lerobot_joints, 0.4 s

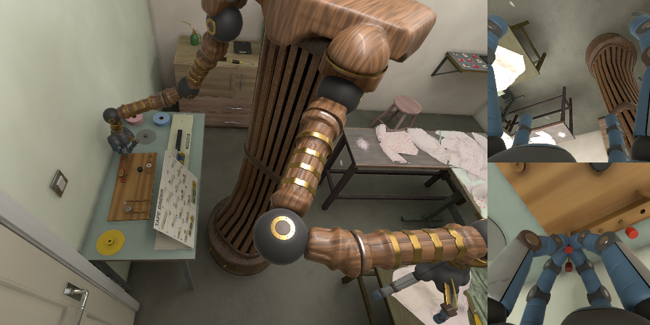R joints -86 -27 106 66 27 -76 -6, 443 -656 76, 0 0 -100, 93 -38 0, 7, tips 0 -13 178, 13 0 178, 0 13 178, -13 0 179. L joints 15 83 87 125 -86 -97 20, 219 690 602, 0 0 -100, 94 -34 0, 195, tips 0 110 179, 110 0 179, 0 -110 179, -110 0 179. Torso joints 756. Base. Camera 734 451 1339, -48 -38 -79, -71 70 10
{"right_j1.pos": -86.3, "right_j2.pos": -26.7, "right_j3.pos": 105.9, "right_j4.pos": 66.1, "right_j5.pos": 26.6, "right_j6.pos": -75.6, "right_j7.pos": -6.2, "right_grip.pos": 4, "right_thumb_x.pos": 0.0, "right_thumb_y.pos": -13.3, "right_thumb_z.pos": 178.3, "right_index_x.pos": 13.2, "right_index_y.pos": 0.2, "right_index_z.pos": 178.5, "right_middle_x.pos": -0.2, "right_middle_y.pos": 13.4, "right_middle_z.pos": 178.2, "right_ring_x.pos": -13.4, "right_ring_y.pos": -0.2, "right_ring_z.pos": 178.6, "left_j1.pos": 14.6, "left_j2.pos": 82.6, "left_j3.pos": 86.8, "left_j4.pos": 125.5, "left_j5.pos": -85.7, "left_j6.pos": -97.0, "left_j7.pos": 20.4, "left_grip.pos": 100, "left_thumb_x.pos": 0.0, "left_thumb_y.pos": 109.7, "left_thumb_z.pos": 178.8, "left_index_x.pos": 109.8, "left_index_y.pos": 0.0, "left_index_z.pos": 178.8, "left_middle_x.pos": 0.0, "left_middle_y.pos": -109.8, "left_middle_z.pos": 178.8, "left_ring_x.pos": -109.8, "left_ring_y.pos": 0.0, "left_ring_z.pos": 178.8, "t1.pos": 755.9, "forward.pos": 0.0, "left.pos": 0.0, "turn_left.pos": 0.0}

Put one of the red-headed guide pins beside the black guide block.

{"right_j1.pos": -74.1, "right_j2.pos": -22.9, "right_j3.pos": 101.8, "right_j4.pos": 78.2, "right_j5.pos": 22.6, "right_j6.pos": -83.6, "right_j7.pos": -12.5, "right_grip.pos": 0, "right_thumb_x.pos": 0.0, "right_thumb_y.pos": -1.7, "right_thumb_z.pos": 171.8, "right_index_x.pos": -3.7, "right_index_y.pos": 0.2, "right_index_z.pos": 167.9, "right_middle_x.pos": -0.2, "right_middle_y.pos": -3.4, "right_middle_z.pos": 167.8, "right_ring_x.pos": 4.4, "right_ring_y.pos": -0.1, "right_ring_z.pos": 167.7, "left_j1.pos": 14.6, "left_j2.pos": 82.6, "left_j3.pos": 86.8, "left_j4.pos": 125.5, "left_j5.pos": -85.7, "left_j6.pos": -97.0, "left_j7.pos": 20.4, "left_grip.pos": 100, "left_thumb_x.pos": 0.0, "left_thumb_y.pos": 109.7, "left_thumb_z.pos": 178.8, "left_index_x.pos": 109.8, "left_index_y.pos": 0.0, "left_index_z.pos": 178.8, "left_middle_x.pos": 0.0, "left_middle_y.pos": -109.8, "left_middle_z.pos": 178.8, "left_ring_x.pos": -109.8, "left_ring_y.pos": 0.0, "left_ring_z.pos": 178.8, "t1.pos": 756.1, "forward.pos": 0.0, "left.pos": -0.1, "turn_left.pos": 0.0}
